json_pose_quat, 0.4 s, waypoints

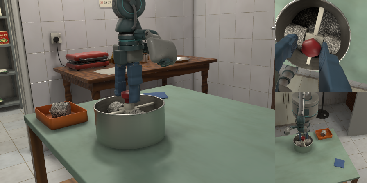R 675 79 897, 1 0 -100, 45 -89 0, 57. Camera 577 -661 1101, 14 96 -24, 99 -16 -5
{"arm": {"position": [0.675, 0.079, 0.897], "rotation": [0.001, -0.973, -0.231, -0.003], "gripper": 0.057}}

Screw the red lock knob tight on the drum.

{"arm": {"position": [0.691, 0.095, 0.897], "rotation": [-0.002, -0.757, -0.654, -0.001]}}
